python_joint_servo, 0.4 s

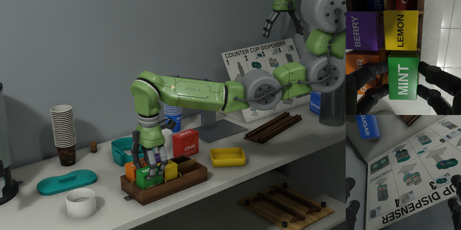R joints 7 48 54 12 62 -150 -7, 653 -265 323, 0 0 -100, 46 89 0, 126, tips 18 -74 147, 18 74 147, -18 74 147, -18 -74 147. L joints 61 2 62 37 48 -123 -18, 341 614 92, 9 -1 -100, -100 1 -9, 35, tips 19 25 146, 18 -26 146, -18 -25 146, -18 25 146. Torso joints 692. Base. Camera -715 1246 718, 77 -53 -35, -58 -82 -4
right.servo_j([0.119, 0.832, 0.950, 0.205, 1.087, -2.627, -0.122])
right.gripper.move(0.126)
right.move_thumb(0.018, -0.074, 0.147)
right.move_index(0.018, 0.074, 0.147)
right.move_middle(-0.018, 0.074, 0.147)
right.move_ring(-0.018, -0.074, 0.147)
left.servo_j([1.058, 0.043, 1.078, 0.648, 0.833, -2.148, -0.310])
left.gripper.move(0.035)
left.move_thumb(0.019, 0.025, 0.146)
left.move_index(0.018, -0.026, 0.146)
left.move_middle(-0.018, -0.025, 0.146)
left.move_ring(-0.018, 0.025, 0.146)
torso.move(0.692)
base.move(0.000, 0.000, 0.000)

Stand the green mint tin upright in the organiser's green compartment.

right.servo_j([0.120, 0.831, 0.952, 0.205, 1.088, -2.627, -0.121])
left.servo_j([1.059, 0.038, 1.094, 0.645, 0.841, -2.164, -0.300])
left.gripper.move(0.039)
left.move_thumb(0.019, 0.027, 0.147)
left.move_index(0.018, -0.029, 0.147)
left.move_middle(-0.018, -0.028, 0.146)
left.move_ring(-0.018, 0.028, 0.147)
